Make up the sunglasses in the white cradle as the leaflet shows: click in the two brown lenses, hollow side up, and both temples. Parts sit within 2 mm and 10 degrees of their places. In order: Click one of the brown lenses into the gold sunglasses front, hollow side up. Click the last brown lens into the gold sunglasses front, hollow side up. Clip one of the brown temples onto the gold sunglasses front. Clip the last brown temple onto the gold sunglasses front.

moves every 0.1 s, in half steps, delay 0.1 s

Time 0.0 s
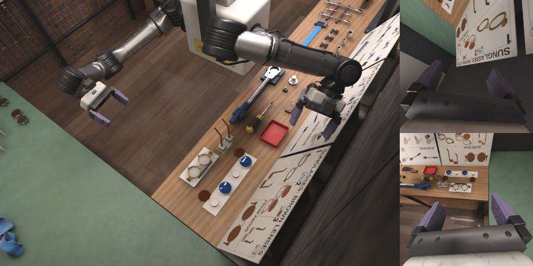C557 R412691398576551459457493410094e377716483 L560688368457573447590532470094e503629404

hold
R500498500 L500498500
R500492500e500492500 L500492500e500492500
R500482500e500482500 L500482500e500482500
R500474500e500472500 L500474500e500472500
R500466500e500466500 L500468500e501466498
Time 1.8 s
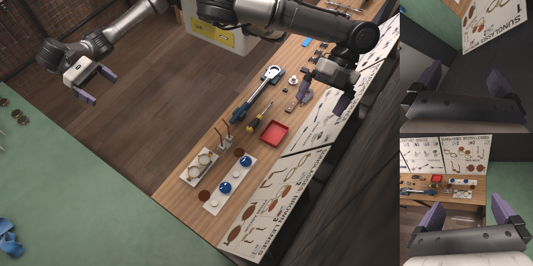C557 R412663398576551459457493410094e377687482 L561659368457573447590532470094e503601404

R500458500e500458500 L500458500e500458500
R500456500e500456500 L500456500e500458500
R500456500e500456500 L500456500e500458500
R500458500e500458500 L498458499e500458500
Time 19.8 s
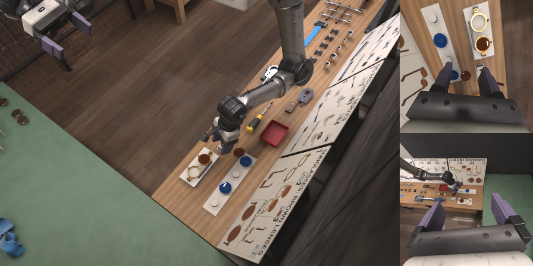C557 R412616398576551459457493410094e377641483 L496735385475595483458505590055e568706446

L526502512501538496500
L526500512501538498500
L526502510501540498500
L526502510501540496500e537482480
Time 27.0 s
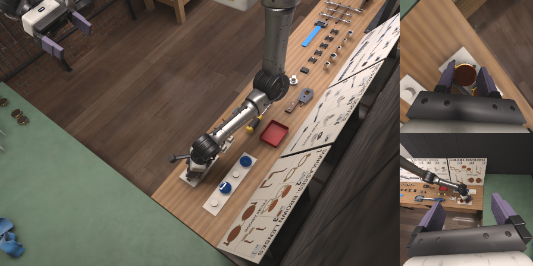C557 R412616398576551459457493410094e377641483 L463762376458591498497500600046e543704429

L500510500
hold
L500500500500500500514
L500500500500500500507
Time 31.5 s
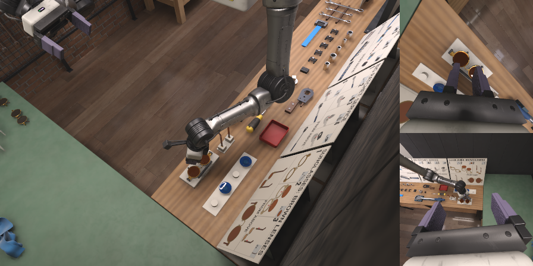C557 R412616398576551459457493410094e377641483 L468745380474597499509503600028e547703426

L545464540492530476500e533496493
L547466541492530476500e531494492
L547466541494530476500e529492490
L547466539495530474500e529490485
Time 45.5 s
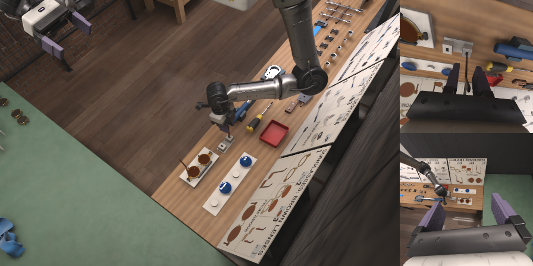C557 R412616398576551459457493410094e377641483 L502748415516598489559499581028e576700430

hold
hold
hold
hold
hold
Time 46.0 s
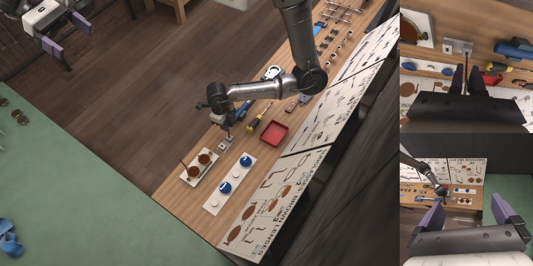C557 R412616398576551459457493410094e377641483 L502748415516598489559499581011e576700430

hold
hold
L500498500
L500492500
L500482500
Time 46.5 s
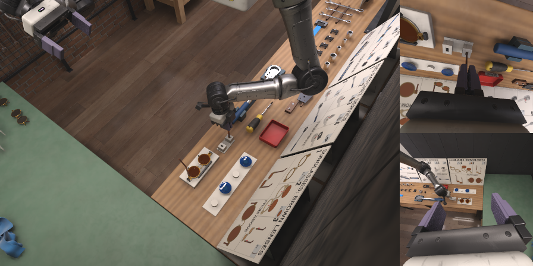C557 R412616398576551459457493410094e377641483 L502748415517598489559499581003e576700430

L498470499
L498460499
L500460500
L500468500
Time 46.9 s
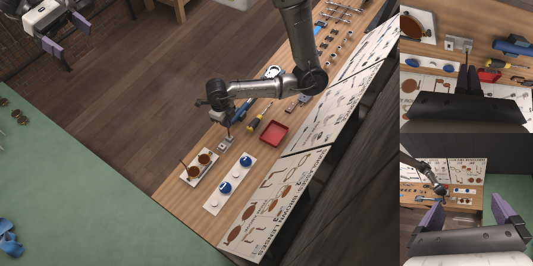C557 R412616398576551459457493410094e377641483 L502742415516598489559500581003e576699429

L500484500500500500500
hold
hold
L490500492
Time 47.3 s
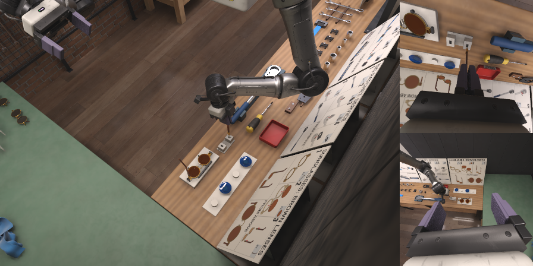C557 R412616398576551459457493410094e377641483 L502738415516598489559499581003e576699428

L479498482
L460494464501502503500
L446494450
L434494437501504503500
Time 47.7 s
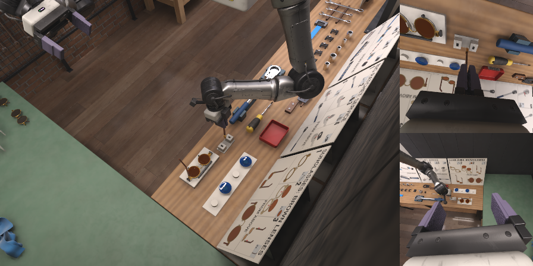C557 R412617398576551459457493410094e377641483 L497738409515598489560499580003e571699426

L432494436501504503500
L443498447
L457504460
L476510478499502502500
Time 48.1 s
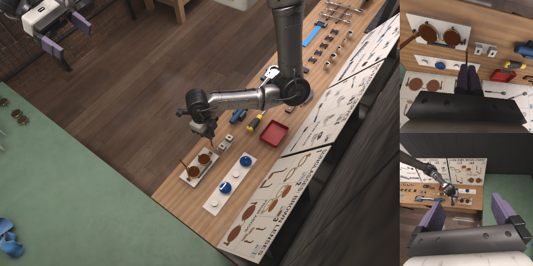C557 R412616397576551459457493410094e377641483 L484737397514598490561499579003e558699419

L491512490
L498512499
L499508502
L500504500
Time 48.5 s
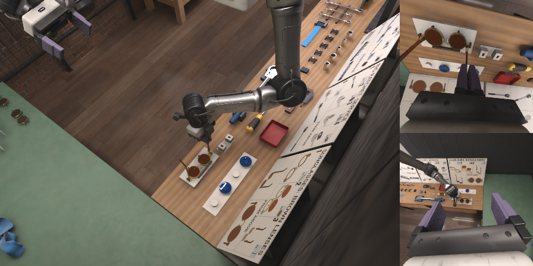C557 R412617398576551459457493410094e377641483 L482739396513598489562500579003e555699417

hold
hold
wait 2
L500502500
L500504500
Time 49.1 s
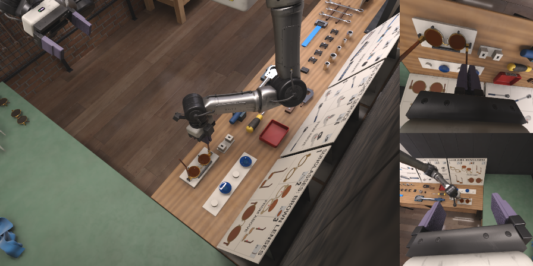C557 R412616398576551459457493410094e377641483 L482740395513599489562500579003e555699417

L502506501
L502508501
L500510500
L500508500
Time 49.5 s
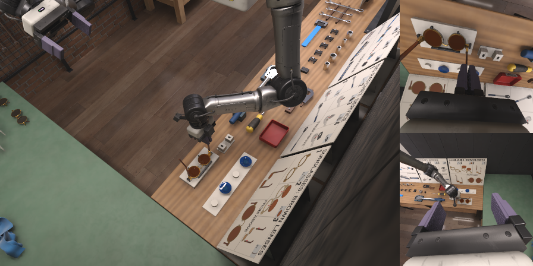C557 R412616398576551459457493410094e377641483 L482741395513599489562500579003e556699418

L500506500
hold
L500502500
hold
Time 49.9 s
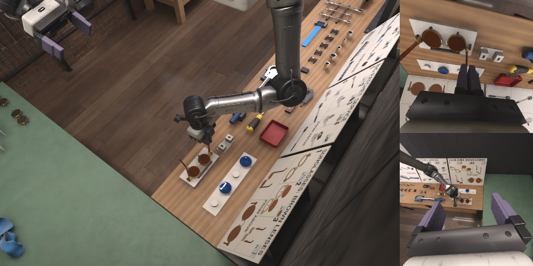C557 R412616398576551459457493410094e377641483 L482742395513599489562500579003e556699418

hold
L500504500
L500506500
L500508500
L500508500
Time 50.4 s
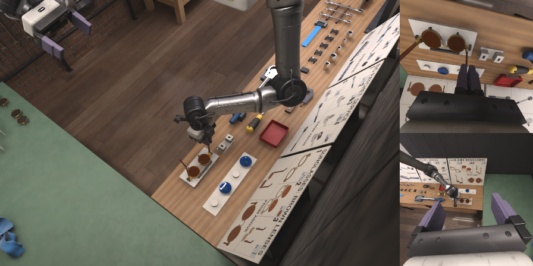C557 R412616398576551459457493410094e377641483 L482743395514598489562500579003e555699418

hold
L500506500
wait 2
L500504500
L500500500
L500498500
L500496500
L500496500
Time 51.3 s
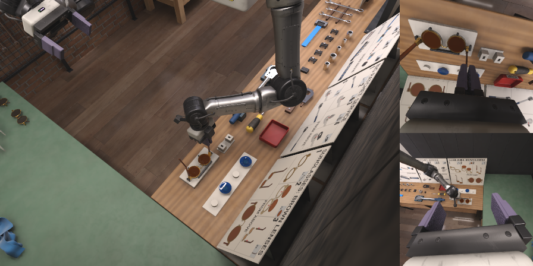C557 R412617398576551459457493410094e377641483 L482743395513599489562500579003e555699418

L500496500
hold
hold
hold
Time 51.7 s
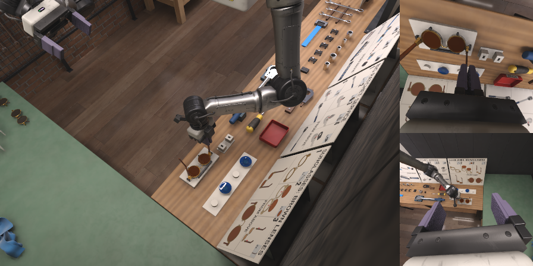C557 R412616398576551459457493410094e377641483 L482742395513599489562500579003e555699418

L500502500
hold
L500504500
L500504500500500500514
L500502500500500500513
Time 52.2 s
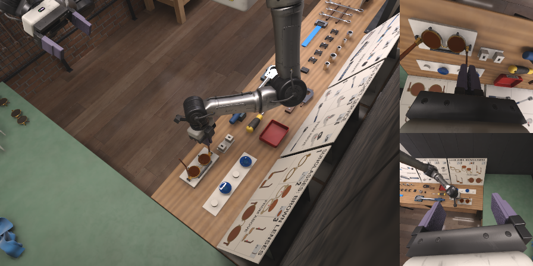C557 R412616398576551459457493410094e377641483 L482743395514599489562500579003e555699418

hold
hold
hold
hold
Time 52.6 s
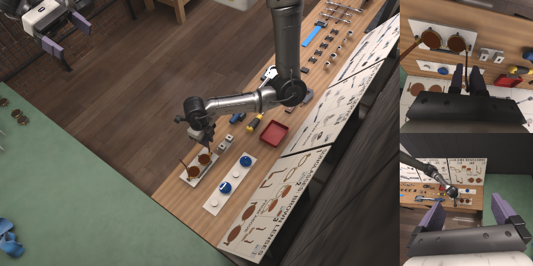C557 R412616398576551459457493410094e377641483 L482743395514599489562500579016e555699418

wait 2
L500488500500500500512
L500472500
L500448500
L504432501501500503540
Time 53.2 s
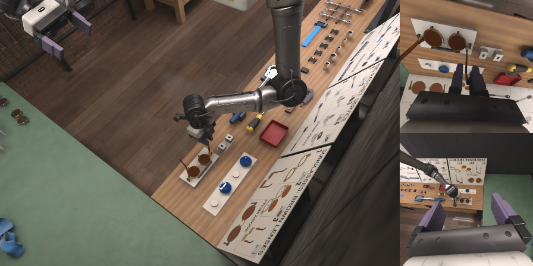C557 R412616398576551459457493410094e377641483 L482739395513599489562500578016e556699418

L513422505505500508540e515496495
L524422509512500513540e533488487
L534430513516500519532e555474474
L537440514518500522500e571462465
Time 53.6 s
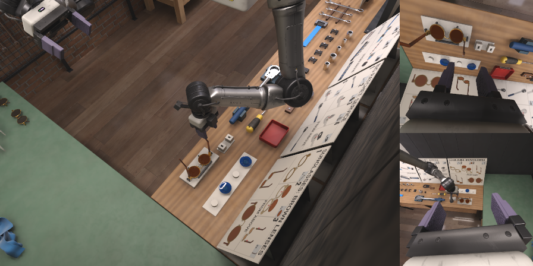C557 R412616398576551459457493410094e377641483 L485723397506600495562500578051e559697415

L534458513515500518500e564468473
L522474510512500513500e545478483
L511488506e522488491
hold
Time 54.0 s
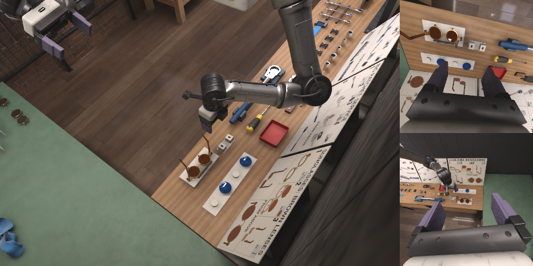C557 R412617398576551459457493410094e377641483 L491715399494600504562501579070e571691410

hold
hold
hold
hold
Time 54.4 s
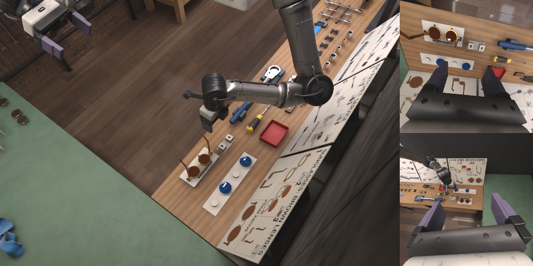C557 R412616398576551459457493410094e377641483 L491715399494600504562500579070e572690409

hold
hold
hold
hold
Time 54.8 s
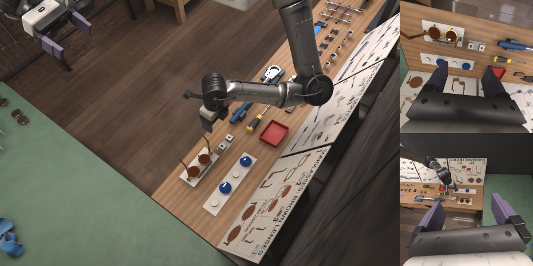C557 R412616398576551459457493410094e377641483 L491715399494600504562500579070e572690409

done
